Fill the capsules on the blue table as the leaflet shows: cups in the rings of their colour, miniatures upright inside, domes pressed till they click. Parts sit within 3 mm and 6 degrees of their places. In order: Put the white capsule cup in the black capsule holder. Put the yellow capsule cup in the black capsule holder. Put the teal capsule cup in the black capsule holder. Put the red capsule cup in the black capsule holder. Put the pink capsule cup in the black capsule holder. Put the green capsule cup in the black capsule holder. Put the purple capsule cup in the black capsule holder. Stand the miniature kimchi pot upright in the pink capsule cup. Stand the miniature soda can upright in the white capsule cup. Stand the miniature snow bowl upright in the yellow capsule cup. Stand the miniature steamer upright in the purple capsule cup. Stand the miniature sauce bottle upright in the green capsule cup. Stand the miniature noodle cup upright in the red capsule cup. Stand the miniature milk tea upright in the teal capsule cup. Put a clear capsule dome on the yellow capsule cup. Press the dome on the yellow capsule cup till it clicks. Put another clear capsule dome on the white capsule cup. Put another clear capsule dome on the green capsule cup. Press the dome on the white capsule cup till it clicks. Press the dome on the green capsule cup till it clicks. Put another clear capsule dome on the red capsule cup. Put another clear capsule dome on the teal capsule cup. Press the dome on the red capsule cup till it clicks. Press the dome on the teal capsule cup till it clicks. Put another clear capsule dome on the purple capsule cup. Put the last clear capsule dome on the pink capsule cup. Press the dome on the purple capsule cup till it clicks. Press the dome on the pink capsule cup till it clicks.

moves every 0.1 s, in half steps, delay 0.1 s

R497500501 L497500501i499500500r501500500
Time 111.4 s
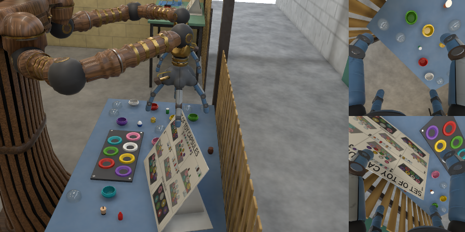C529 R509659552500600500499500600195t500390679i609500679m500609679r391500679e425604492 L513677695500600500501500400195t500610679i610500679m500390679r390500679e447621774

R497498501t500506500i494500500m500494500r506500500 Lt500494500i494500500m500506500r506500500
Rt500512500i489500500m500489500r511500500 L497498501t500488500i488500500m500512500r512500500
R497498501t500511500i489500500m500489500r511500500 Lt500489500i489500500m500511500r512500500
Rt500508500i489500500m500489500r511500500 Lt500492500i489500500m500511500r511500500
Rt500505500i489500500m500489500r511500500 Lt500494500i489500500m500511500r511500500
Rt500505500i489500500m500489500r511500500 Lt500495500i489500500m500511500r511500500
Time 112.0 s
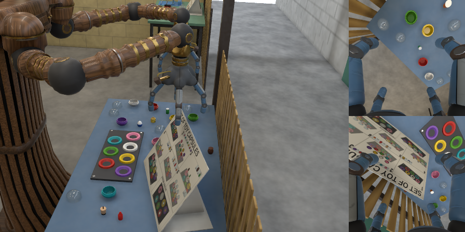C529 R509659552500600500499500600170t500405679i594500679m500594679r406500679e425604492 L513677695500600500501500400170t500596679i594500679m500406679r406500679e447621774

Rt500506500i489500500m500489500r511500500 Lt500494500i489500500m500511500r511500500
Rt500507500i489500500m500489500r511500500 Lt500493500i489500500m500511500r511500500
Rt500508500i489500500m500489500r511500500 Lt500492500i489500500m500511500r511500500
R496498502t500508500i489500500m500489500r511500500 L496498502t500491500i489500500m500511500r512500500
Rt500509500i489500500m500489500r511500500 Lt500491500i488500500m500511500r512500500
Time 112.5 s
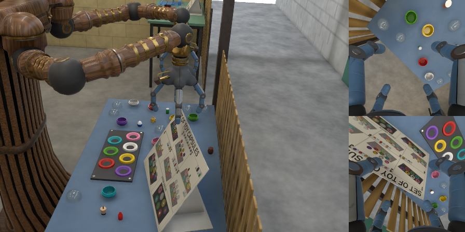C529 R509659552500600500499500600142t500415679i577500679m500577679r423500679e425604492 L513677695500600500501500400141t500584679i576500679m500423679r424500679e447621774

Rt500509500i488500500m500488500r512500500 Lt500491500i488500500m500512500r512500500
Rt500509500i488500500m500488500r512500500 Lt500491500i488500500m500512500r512500500
Rt500509500i488500500m500488500r512500500 Lt500491500i488500500m500512500r512500500
R497500501t500511500i488500500m500488500r512500500 Lt500489500i488500500m500512500r512500500
Rt500512500i487500500m500487500r513500500 Lt500488500i487500500m500513500r513500500
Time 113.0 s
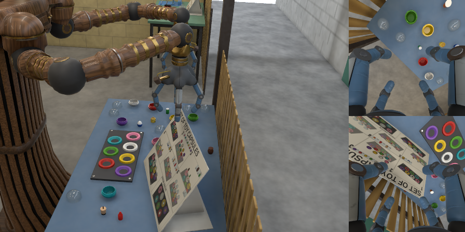C529 R509658552500600500499500600109t500430679i559500679m500559679r441500679e425604492 L513677695500600500501500400109t500569679i558500679m500441679r442500679e447621775

Rt500512500i488500500m500488500r512500500 Lt500488500i489500500m500512500r506500500
Rt500513500i494500500m500494500r506500500 Lt500487500i494500500m500506500r506500500
R497498501t500513499i496500499m500496499r504500499 Lt500487500i497500500m500504500r504500500
R497492501t500502499i495500499m500495499r505500499e502492501 L497492501t500495499i492500498m500509498r509500498e501492498
R497480501t500508497i484500495m500484495r516500495e502480501 L497480501t500498500i499500500m500501500r501500500e501480498
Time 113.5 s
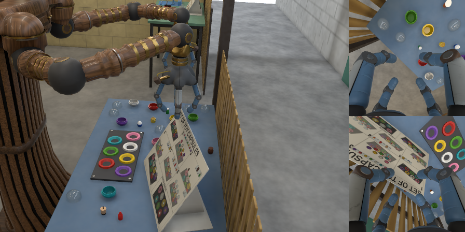C529 R508658552500600500499500600076t500450679i546500679m500546679r454500679e425604492 L513676695500600500501500400075t500549679i546500679m500454679r454500679e447620775

R497468501t500504500i500500501m500500501r500500501e502468501 L497468501t500497499i498500499m500502499r502500499e501470498
R497458501t500503501i505500501m500505501r495500501e503462502 L497458501t500488497i488500496m500511496r512500496e501462498
R497450501e503458502 L497450501t500497500i502500500m500498500r499500500e501456498
R497452501t500501500e503456502 L497452501e501456498
R497454501t500501500i501500500m500501500r499500500e503456502 L497454501e501458498
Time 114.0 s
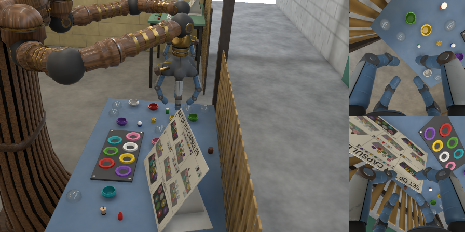C529 R508647552500600500499500600072t500454679i545500679m500545679r455500679e424592492 L513665695500600500501500400063t500543678i540500677m500460677r460500677e447609774

R497458501e503458502 L499458502e501460498
R499458502e503460502 L500460500e501460498
R497458501e503462502 L497460501e501460498
R497462501e502464501 L497462501e501462498
R497466501e502466501 L497464501e501466498
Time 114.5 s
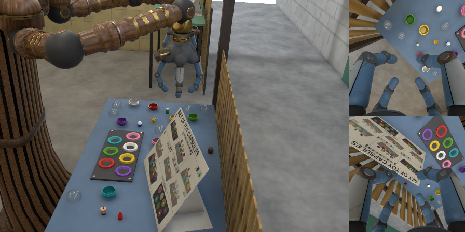C529 R508635552500600500499500600071t500454679i545500679m500545679r455500679e425581492 L513654695500600500501500400070t500545679i545500678m500455678r456500678e447598774

R497466501e502466501 L497466501e501468498
R497464501e503466502 L497464501e501466498
R497466501e503468502 L499466502e501466498
R497470501e503470502 L499470502e501470498
R497470501e503470502 L497470501e501472498
